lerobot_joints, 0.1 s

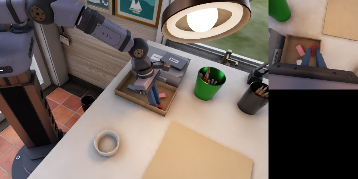R joints -72 74 44 -7 41 32, 287 639 18, 18 32 -93, 71 -69 -10, 21. Torso joints 829. Camera 734 365 599, -67 25 -70, 29 96 7
{"j1.pos": -72.2, "j2.pos": 73.7, "j3.pos": 44.4, "j4.pos": -6.7, "j5.pos": 40.8, "j6.pos": 31.7, "grip.pos": 16, "t1.pos": 828.7}

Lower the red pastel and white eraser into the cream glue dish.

{"j1.pos": -72.2, "j2.pos": 73.7, "j3.pos": 44.4, "j4.pos": -6.7, "j5.pos": 40.7, "j6.pos": 31.7, "grip.pos": 14, "t1.pos": 828.7}
